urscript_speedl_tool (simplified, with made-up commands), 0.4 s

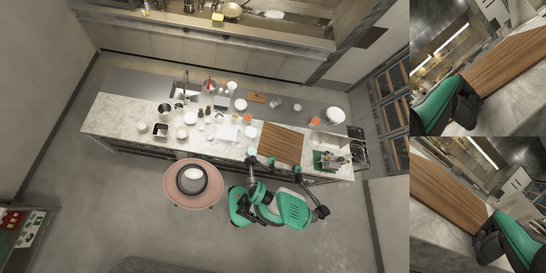R 1123 1913 408, 14 90 40, 30 -43 85, 0, tips 24 43 81, 18 44 123, 6 44 74, -10 40 66, -22 39 60. L 875 1913 495, 14 90 41, -31 44 -84, 0, tips 21 -44 80, 18 -45 123, 6 -44 74, -10 -40 66, -22 -38 59. Base. Camera 1925, 5 93 37, 100 -5 0

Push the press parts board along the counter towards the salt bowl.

right: speedl(in_tool([0.015, 0.079, 0.042, 0.00, 0.00, 0.00]), a=5)
right: rq_move(255)
right: set_thumb([0.000, 0.000, 0.000])
right: set_index([0.000, -0.005, 0.000])
right: set_middle([0.000, 0.000, 0.000])
right: set_ring([0.000, 0.000, 0.000])
right: set_little([0.000, 0.000, 0.000])
left: speedl(in_tool([-0.016, -0.079, 0.044, 0.00, 0.00, 0.00]), a=5)
left: rq_move(255)
left: set_thumb([0.000, 0.000, 0.000])
left: set_index([0.002, 0.005, 0.000])
left: set_middle([0.000, 0.000, 0.000])
left: set_ring([0.000, 0.000, 0.000])
left: set_little([0.000, 0.000, 0.000])
set_base([0.000, 0.000, 0.000])
